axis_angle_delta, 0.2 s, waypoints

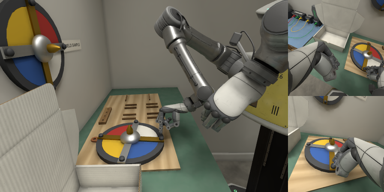R 517 -108 75, 44 12 -89, 67 -70 24, 0, tips 22 48 87, 19 52 135, 6 47 80, -11 44 72. L 486 123 243, -7 -59 -80, -89 -33 32, 0, tips 22 -48 87, 19 -52 135, 6 -47 80, -11 -43 72. Base. Camera 747 447 452, -26 -90 -34, -96 29 -4

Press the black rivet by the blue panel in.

right position: -0.1 -0.1 -1.8; rotation: -0.21 0.84 -0.50 0.6; thumb: 0.0 0.0 0.0; index: 0.0 0.0 0.0; middle: 0.0 0.0 0.0; ring: 0.0 0.0 0.0
left position: 0.1 0.0 -0.1; rotation: 0.63 0.77 -0.01 0.1; thumb: 0.0 -0.1 0.0; index: 0.0 0.0 0.0; middle: 0.0 0.0 0.0; ring: 0.0 0.0 0.0
base: 0.0 0.0 0.0
